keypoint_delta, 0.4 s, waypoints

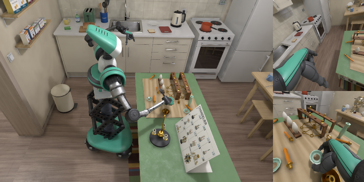R 317 1212 1165, -25 90 37, 85 2 53, 33, tips 15 13 124, 15 79 126, 6 44 73, -10 40 64, -22 39 58. L -30 897 1721, 19 97 -18, -69 -1 -73, 71, tips 15 12 123, 15 -104 124, 6 -44 74, -10 -40 66, -21 -39 59. Base. Camera 1278, 3 68 73, 100 -4 0

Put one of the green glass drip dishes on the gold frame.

R517454470504500504497500499t500502500i500499500m500500500r500500500l501500499 L501500500494500498502500502t500500500i500498500m500500500r500500500l500500500 B500500500
